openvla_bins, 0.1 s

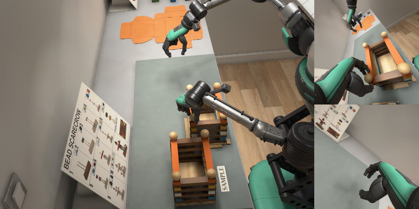R 87 -234 1534, 9 74 66, -100 9 4, 44, tips 15 17 124, 24 76 125, 7 77 126, -10 40 66, -21 39 60. L 133 43 1238, 11 74 66, 27 62 -74, 36, tips 15 -21 125, 24 -72 126, 6 -71 126, -10 -42 58, -22 -41 52. Base. Camera 1886, -10 -74 -67

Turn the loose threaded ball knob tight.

128 128 128 128 128 128 117 128 128 128 128 128 128 128 128 128 128 128 128 128 128 128 128 129 128 125 102 105 99 128 128 128 128 128 128 128 128 128 128 129 131 129 129 131 128 128 128
